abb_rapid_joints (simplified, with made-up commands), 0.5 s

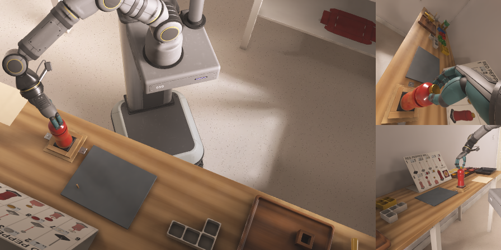R joints 86 36 16 81 29 69 -105, 275 -409 173, 0 0 -100, 94 35 0, 19, tips 12 24 104, 20 55 105, 6 56 104. Torso joints 574. Base. Camera 918 -269 1265, -42 21 -88, 29 95 8
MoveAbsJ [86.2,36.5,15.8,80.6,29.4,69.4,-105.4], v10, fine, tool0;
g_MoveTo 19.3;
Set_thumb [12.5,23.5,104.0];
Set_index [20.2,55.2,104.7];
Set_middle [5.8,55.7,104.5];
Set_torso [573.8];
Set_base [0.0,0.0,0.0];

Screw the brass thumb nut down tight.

MoveAbsJ [73.5,14.4,5.0,112.5,35.1,22.8,-53.2], v300, fine, tool0;
g_MoveTo 3.7;
Set_thumb [14.5,36.2,101.1];
Set_index [19.1,48.4,103.8];
Set_middle [4.8,50.7,103.5];
